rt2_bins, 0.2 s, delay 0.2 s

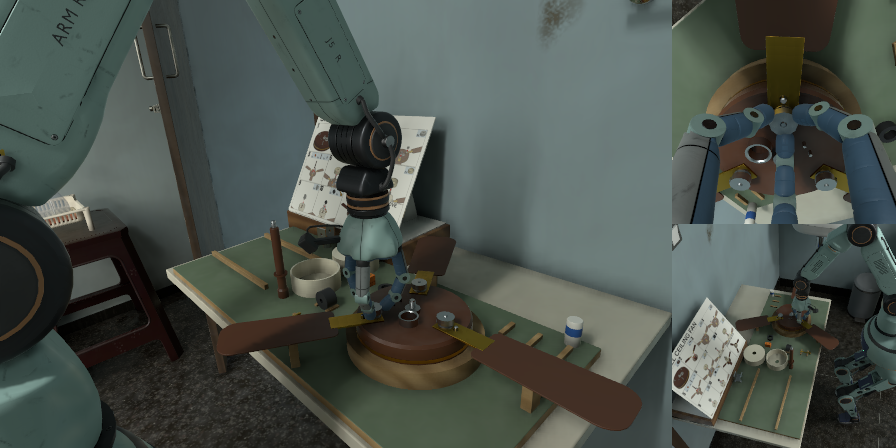R 377 -76 857, -1 0 -100, 95 31 -1, 20, tips 0 -19 146, 15 8 146, -15 10 146. Base. Camera -77 -395 1198, 72 60 -35, 62 -78 -8

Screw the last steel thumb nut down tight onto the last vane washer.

0 128 128 128 126 128 45 246 128 128 128 128 128 128 128 128 128 128 128 128
